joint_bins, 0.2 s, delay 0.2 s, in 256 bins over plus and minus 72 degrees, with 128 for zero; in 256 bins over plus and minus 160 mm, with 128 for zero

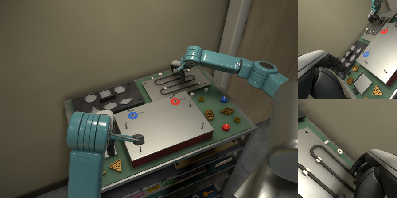R joints 94 29 -72 65 49 -77 55, 721 -251 874, -4 2 -100, 94 -34 -5, 30, tips 16 15 107, 16 78 108, 6 43 74. L joints 99 49 -25 104 87 -115 17, 483 284 1141, 1 0 -100, -85 53 -1, 59, tips 15 -10 124, 21 -84 126, 4 -84 125. Torso joints 186. Base. Camera 141 434 1683, 52 -44 -73, -67 -74 -3

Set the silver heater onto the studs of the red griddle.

127 128 128 127 128 128 128 80 128 128 128 128 128 128 128 128 128 128 128 128 128 128 128 128 159 128 128 128 128 128 128 128 128 128 128 128 128 128
